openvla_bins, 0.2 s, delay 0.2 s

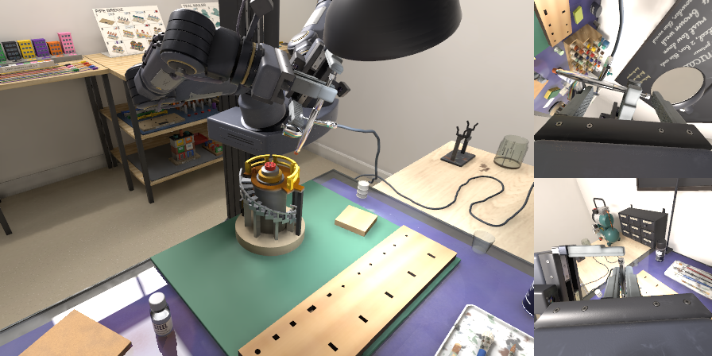R 96 -138 554, 93 25 26, 7 59 -80, 9. L 80 -136 565, -3 60 -80, 51 -68 -53, 96. Base. Camera 488, 0 -86 -51

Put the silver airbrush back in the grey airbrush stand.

128 128 128 128 128 128 0 128 126 131 128 128 128 224 128 128 128
